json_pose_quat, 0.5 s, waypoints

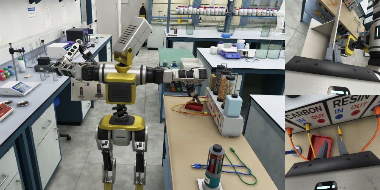R 394 -572 94, 2 -56 -83, -100 -3 0, 31. L 414 259 378, -25 -70 -67, -86 -15 48, 3. Base. Camera -1407 -182 886, 92 4 -38, 5 -100 2
{"right": {"position": [0.394, -0.572, 0.094], "rotation": [0.204, 0.685, -0.667, 0.211], "gripper": 0.031}, "left": {"position": [0.414, 0.259, 0.378], "rotation": [0.393, 0.750, -0.521, 0.104], "gripper": 0.003}, "base": [0.000, 0.000, 0.000]}

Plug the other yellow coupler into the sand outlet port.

{"right": {"position": [0.358, -0.549, 0.067], "rotation": [0.211, 0.687, -0.660, 0.218]}, "left": {"position": [0.415, 0.259, 0.378], "rotation": [0.396, 0.750, -0.520, 0.103], "gripper": 0.000}}
